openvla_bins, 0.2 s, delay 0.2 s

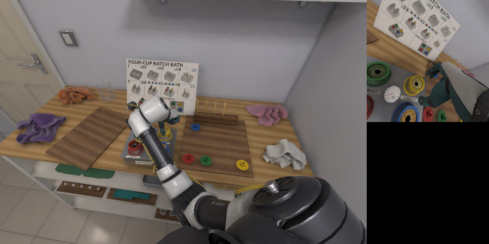R -73 23 751, 0 71 71, 30 -67 68, 61, tips 15 10 124, 24 86 126, 6 85 125, -10 40 65, -22 39 59. Base. Head -37 45. Camera 695, 0 -71 -70

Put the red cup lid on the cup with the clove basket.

148 148 126 128 108 108 128 128 129 128 128 125 128 128 126 128 128 128 128 128 128 128 128 128 128 128 128
